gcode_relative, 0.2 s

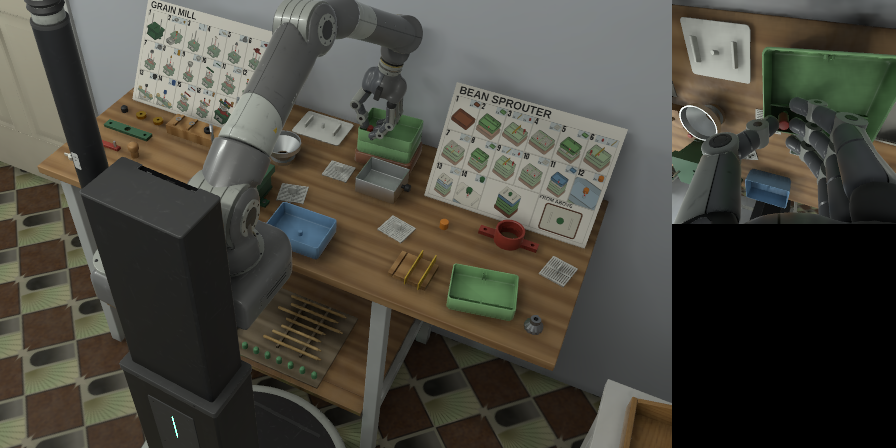R 734 22 128, -7 18 -98, 13 -97 -19, 13, tips 0 -19 175, 30 16 178, 0 17 178, -30 14 178. Base. Camera -669 -621 1282, 63 33 -70, 48 -87 2

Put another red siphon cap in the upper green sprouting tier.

G91 G1 X-0.2 Y0.3 Z-1.9 A0.0 B0.0 C0.0 S11.0
